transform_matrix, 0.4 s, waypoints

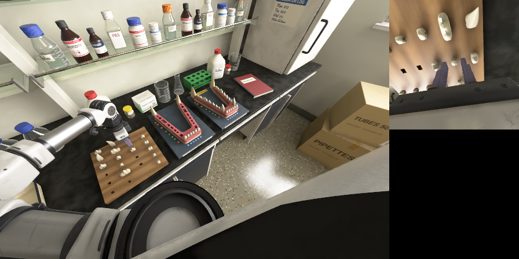R 689 173 51, 0 0 -100, 95 30 0, 30. Base. Camera 240 -25 611, 57 -21 -79, -34 -94 0
matrix: -0.301 0.954 0.000 0.689 0.954 0.301 -0.004 0.173 -0.004 -0.001 -1.000 0.051; gripper: 0.030
base: 0.000 0.000 0.000

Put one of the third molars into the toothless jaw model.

matrix: -0.305 0.952 -0.002 0.690 0.952 0.305 -0.005 0.172 -0.004 -0.004 -1.000 0.037
